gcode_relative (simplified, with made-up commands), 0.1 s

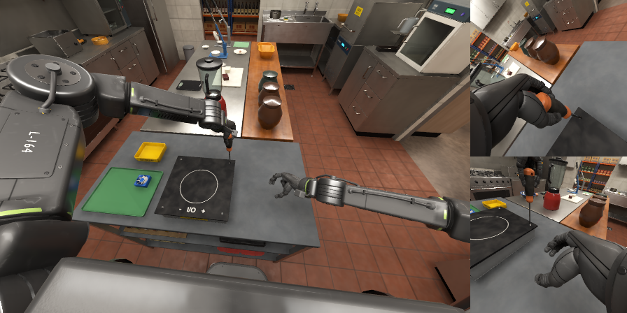R 418 -116 173, -13 51 -85, 97 25 1, 44, tips 12 11 104, 20 67 105, 5 68 105, -8 34 55, -18 33 50. L 579 78 260, -3 2 -100, -95 32 3, 26, tips 14 -18 105, 20 -57 105, 6 -57 105, -9 -36 47, -18 -35 43. Base. Head 6 52. Camera 130 7 721, 62 6 -78, 10 -99 0

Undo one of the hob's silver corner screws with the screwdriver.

T1 G91 G1 X0.0 Y0.0 Z0.0 A0.0 B0.0 C0.0 S44.3
T2 G91 G1 X0.9 Y-0.3 Z-0.1 A-0.1 B-0.3 C-8.1 S10.8
